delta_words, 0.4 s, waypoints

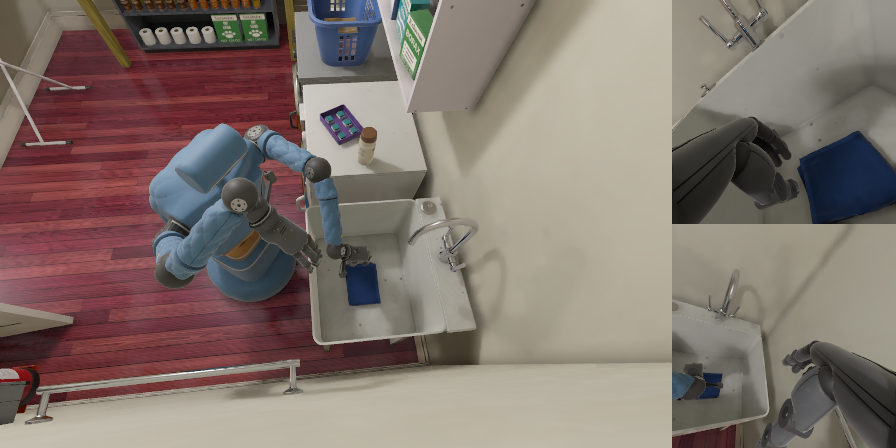R -78 725 275, 0 100 0, 87 0 -49, 96, tips 17 -13 122, 29 106 124, 6 107 125, -18 107 121. L 137 1253 407, 1 100 1, -96 1 -27, 28, tips 17 -25 124, 26 -69 124, 6 -69 124, -15 -70 121. Camera 2001, 3 90 43, 100 -3 0

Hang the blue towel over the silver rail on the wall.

R right 0 tipaway 0 L right 1 down 154 away 11 close 1t499500500i500500500m500500500r500500499
